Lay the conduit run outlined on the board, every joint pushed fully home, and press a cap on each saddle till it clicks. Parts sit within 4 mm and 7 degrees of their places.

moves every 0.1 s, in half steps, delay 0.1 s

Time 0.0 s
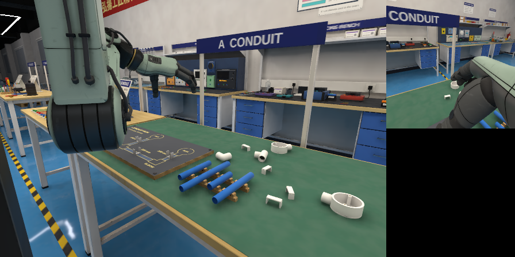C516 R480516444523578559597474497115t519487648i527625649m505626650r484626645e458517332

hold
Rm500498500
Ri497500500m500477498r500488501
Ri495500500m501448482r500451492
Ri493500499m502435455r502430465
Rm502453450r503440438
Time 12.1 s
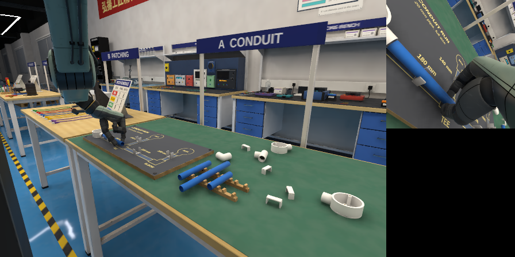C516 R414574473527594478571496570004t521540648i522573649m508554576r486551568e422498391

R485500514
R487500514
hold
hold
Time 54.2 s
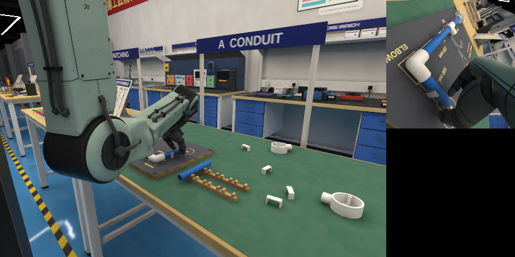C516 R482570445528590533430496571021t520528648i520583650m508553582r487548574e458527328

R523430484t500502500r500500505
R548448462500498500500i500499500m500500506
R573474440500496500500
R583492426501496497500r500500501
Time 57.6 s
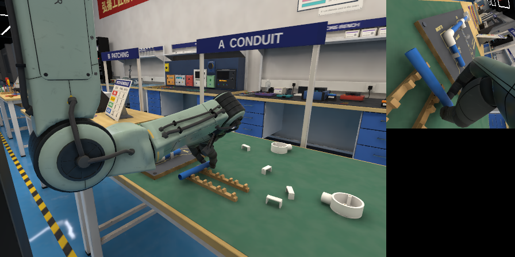C516 R509575418528589536426496568007t519535649i522570650m507552589r487548579e454527324

R500482500m500500496r500500496
R500462500t502519494i503481493m500500496r500500497
R499436507m500500496r500500497
R497420520m500500496r500500497
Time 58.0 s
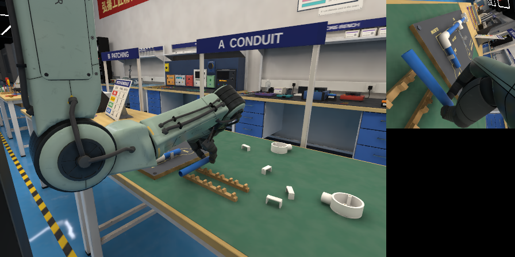C516 R509569419528589536426496568005t519537648i522569650m508553583r487549574e454527324

R486432552m500500496r500501497
R475454587
R463476604m500500497r500501497
R455492610
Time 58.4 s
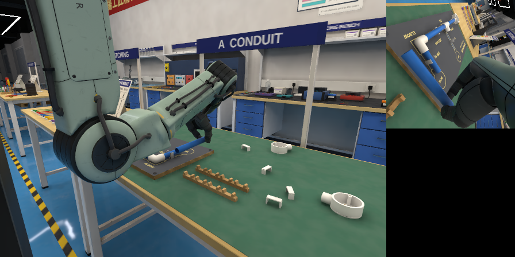C516 R504556432528589536427496568005t519537648i521569650m508553579r487549571e460527330

R446500609m500501497r500501498
R440500607
R434500603r500502499
R429500599503500501500
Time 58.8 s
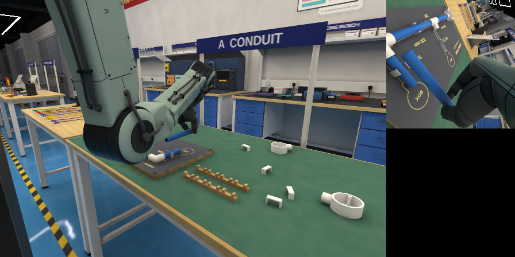C516 R492556456528589535427497568006t519537648i521570650m508554576r487551568e466526342

R424500593
R419500591
R414500587503500501500
R410500582
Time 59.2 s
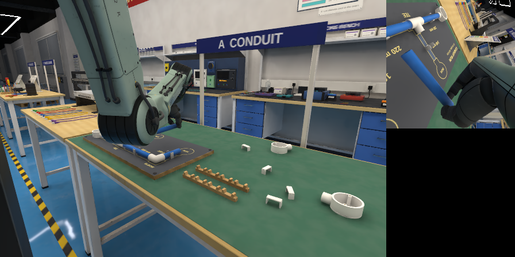C516 R475556477528589535427497568006t519537648i521570650m508554576r487552568e466523356

R407502577
R409508572
R417526558t504519495
R432544544
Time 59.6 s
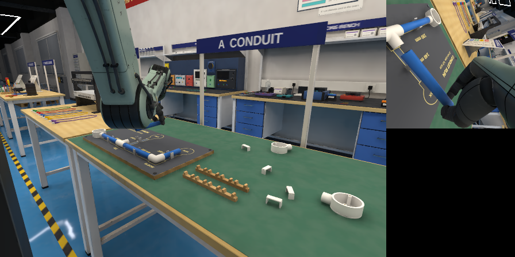C516 R455557493528589535427496568006t519537648i521570650m508554576r487552568e461519370

R459548525
R482542509501500502500
R498526501
hold
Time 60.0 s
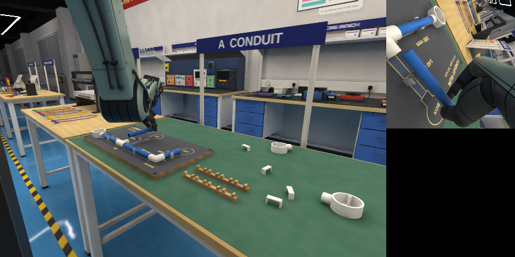C516 R447567498528589535427496569006t519537648i521570650m508554576r487552568e458516375

hold
R499500498
R500502500
R498512501498502501500
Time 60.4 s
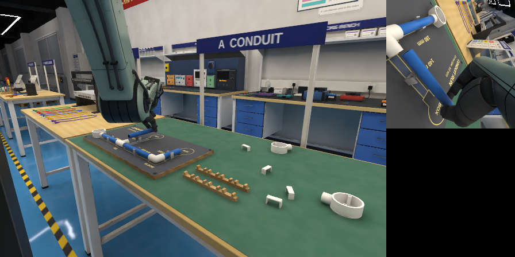C516 R447567498528589535427496568006t519537648i521570650m508554576r487552568e458516374

R498524501
R498528501499502503500
R497526499
R495516496
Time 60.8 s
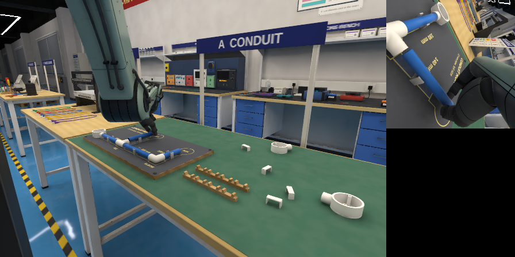C516 R447572498527590534428495570006t519537648i521570650m508554576r487552568e458516375

R493508490
R489504488
R486502485
R486498487
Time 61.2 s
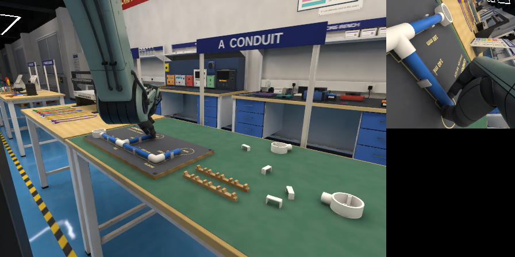C516 R445574496527590534428495570006t519537648i521570650m508554576r487552568e457517374

R487500488
R494500492
R498500496
hold
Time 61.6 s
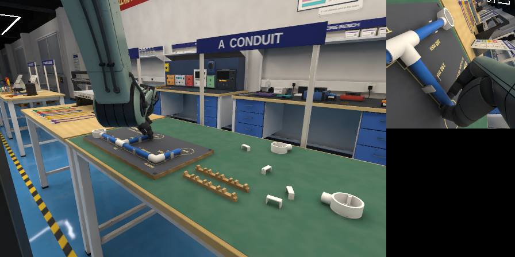C516 R443574494527590534428495570006t519537648i521570650m508554576r487552568e457518371

hold
R500502500t502510497i502491497
Rt500501500i500499500
Rt500499500i500501500
hold
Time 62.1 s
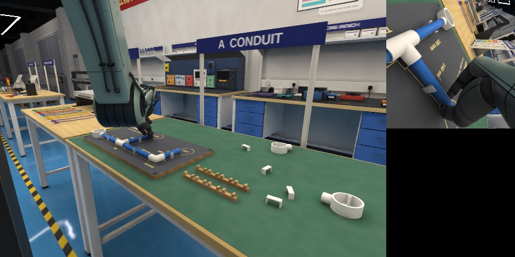C516 R443574494527590534428495569007t519536649i522571650m508554576r487552568e457518371

Rt500499500i500501500
hold
Rt500495500i499505500m500500501r500500501
R500498500t501491500i498512499m500500502r500498505
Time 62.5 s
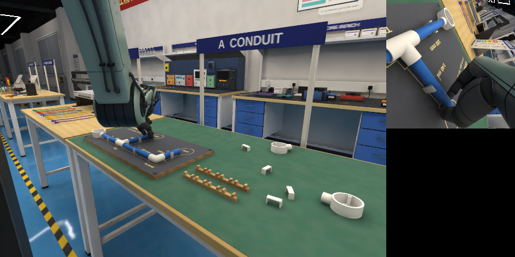C516 R443574494527590534428495570009t519535649i521572650m508554576r487552568e457518371

R500482500t501487499i498514499m500499509r500497508
R503460501t501488500i499513500m500499506r500497508
R513434500500502500500t500490500i500511500m500497506r500499506
R532420497500506500500t500491500i500510500m500498505r500500504
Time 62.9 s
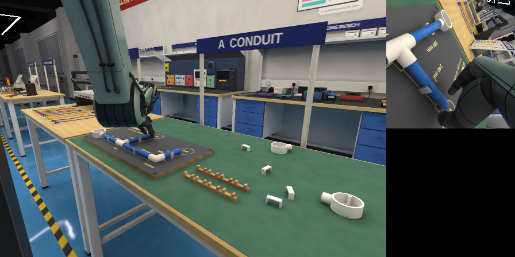C516 R443568494527590534428495570030t520521648i520588650m508553583r487549576e457518371

R567436495500510500500t500490500i500510500m500500506
R597462491499516498500t500489500i500511500
R614482486499520498500i500509500
R618494480499520498500t500496500
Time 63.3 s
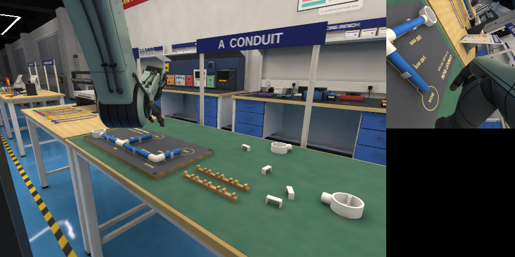C516 R457557493530590532434495575046t520511649i520599650m508552589r487549579e460519370

R620500475499520498500t500499500
R617502469501522497500t500501500
R615500466501522497500
R614500460501522497500
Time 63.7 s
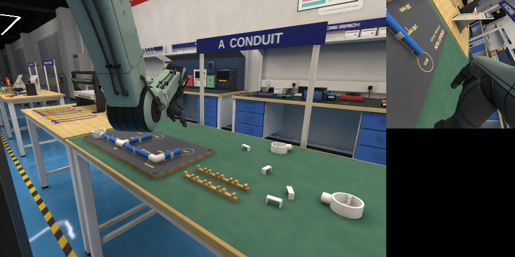C516 R483556487535590527446495584053t520507649i520604650m508552589r487549579e466520366

R611502454499522498500
R610500451499522498500
R608500447501522497500
R605500442501522497500
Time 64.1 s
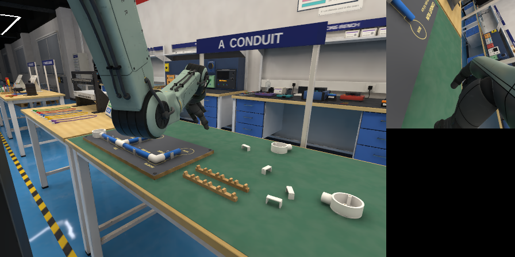C516 R508556477539589521460495592052t520507649i520605650m508552589r487549579e471521361

R602500436498522496500
R599500434498522496500
R596500428499522498500
R593500423499522498500
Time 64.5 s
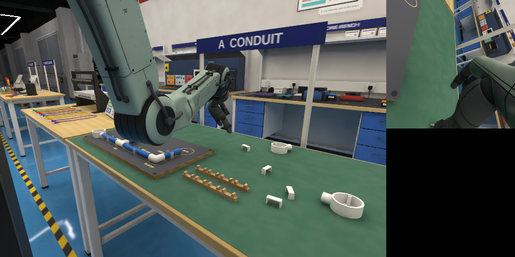C516 R531556463543589515476496597052t520507649i520605650m508552589r487549579e474523355

R590500420498522496500
R585502416498522496500
R581500412499522498500
R577498409499524498500
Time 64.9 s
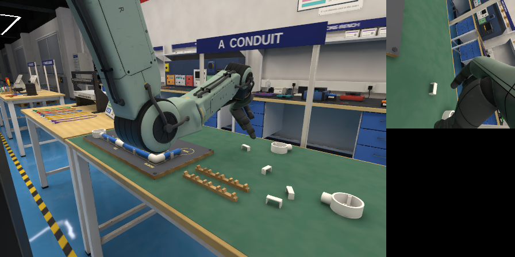C516 R554556443546588507494496600052t520507649i520605650m508552589r487549579e477524347

R572500405498524496500
R569500402498524496500
R563500400498524496500
R559500396499524498500
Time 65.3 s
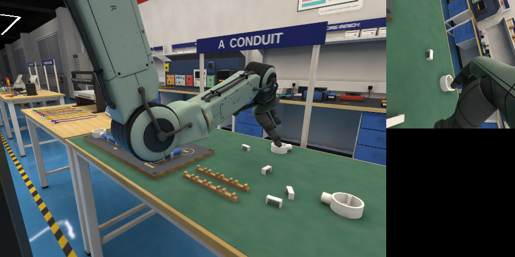C516 R570556421548588498512496599052t520507649i520605650m508552589r487549579e476525341

R553500392499524498500
R549500390496524497500
R544502388496524497500
R539500388496524497500
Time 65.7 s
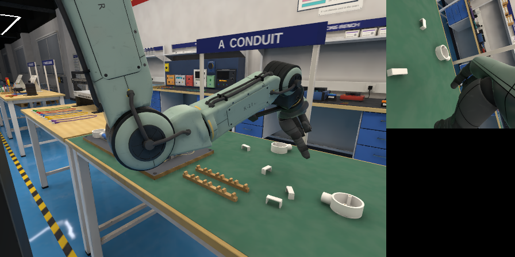C516 R580556400547588491527496596052t520507649i520605650m508552589r487549579e475526337

R532502387496524497500
R524510389499524498500
R517530406499520498500
R513550428497516499500
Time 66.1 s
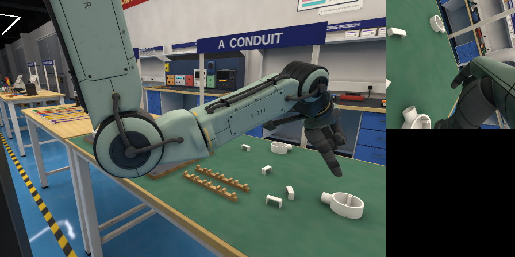C516 R587557374546587482544495590052t520507649i520605650m508552589r487549579e471526332

R506554459497510499500
R501544484
R499524498
R500508500
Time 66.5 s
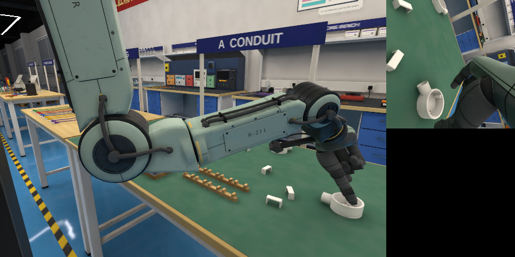C516 R589567364545587478550496586052t520507649i520605650m508552589r487549579e468527331

hold
hold
R500518500
R498536501
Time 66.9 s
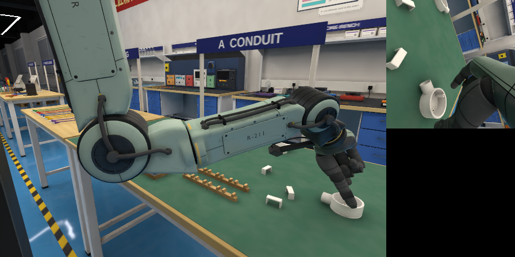C516 R589568364545587478550496586052t520507649i520605650m508552589r487549579e468527331

R498542501500498500500
R500534500
R499520498
hold
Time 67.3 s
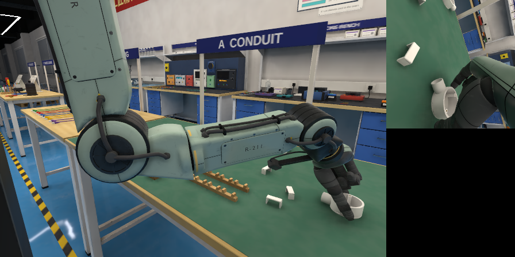C516 R589577363545587478550496587052t520507649i520605650m508552589r487549579e468527330

R500500500
hold
Rt500503500i500497500
Rt500506500i500494500
hold
Rt500505500i500495500
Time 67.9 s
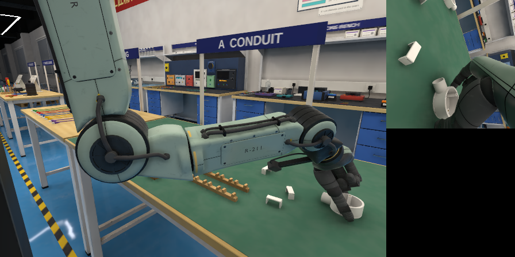C516 R589577363545587478550496587048t520510649i520602650m508552589r487549579e468527330

Rt500505500i500495500
Ri500495500
Rt500504500i500495500
Rt500499500i500499500
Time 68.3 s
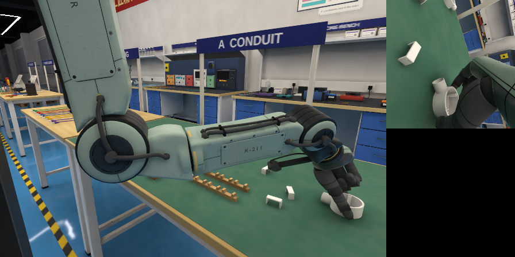C516 R589577363545587478550496587038t520516649i520595650m508552589r487549579e468527330

Rt500506500i500494500m500500499
Rt501514499i502487499m500500496r500500496
R500498500t501520497i502481497
R500482500m500500496
R500462500t501521497i502480497m500500496r500500497
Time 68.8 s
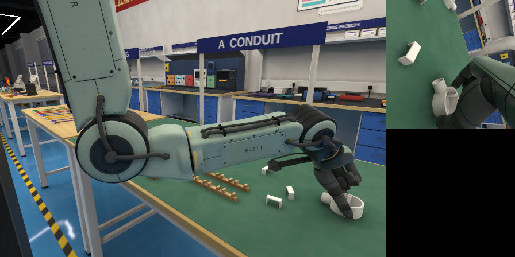C516 R589576363545587478550496587036t520518649i520593650m508552586r487549576e468527330

R498434505m500500496r500500497
R496416513500496500500m500500496r500500497
R484424544500484500500m500500496r500501497
R474444576498472501500
